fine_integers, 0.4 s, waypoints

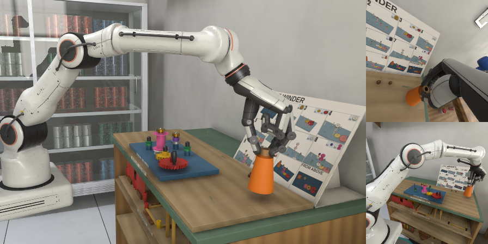R 547 -611 158, 0 0 -100, 76 -65 0, 15, tips 22 48 176, 34 84 178, 9 85 177, -14 58 85, -30 58 77. Base. Camera -91 -1173 389, 55 81 -20, 83 -56 2
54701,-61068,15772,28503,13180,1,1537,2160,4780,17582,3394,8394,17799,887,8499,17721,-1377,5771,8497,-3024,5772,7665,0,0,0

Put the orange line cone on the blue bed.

55187,-51794,19018,28523,13182,-50,157,2243,6149,17168,3282,7663,17603,874,8014,17516,-1471,5903,8005,-3044,5919,7210,-8,11,-2
